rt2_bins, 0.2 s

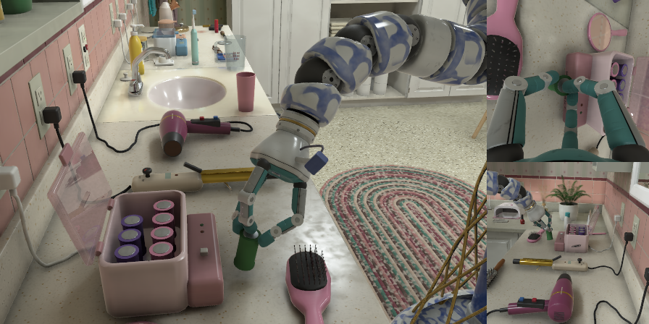R 766 79 82, 59 29 -76, 72 -62 32, 13, tips 0 -23 146, 0 0 136, -13 16 144. Camera 987 580 458, -35 -83 -44, -92 39 0

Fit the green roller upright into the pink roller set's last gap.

0 131 126 156 126 127 131 244 128 124 130 131 129 128 123 130 131
